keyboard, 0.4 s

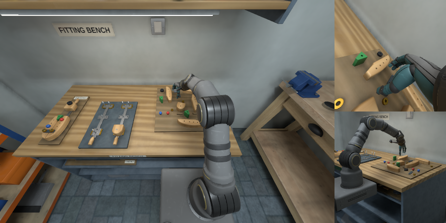R 59 526 619, -14 99 8, -28 -12 95, 63, tips 13 1 104, 18 76 105, 3 77 105. Base. Head 0 49. Camera 622, 0 76 65, 100 0 0

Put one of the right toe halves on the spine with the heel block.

> d86 f6 w64 i2 e18 j2
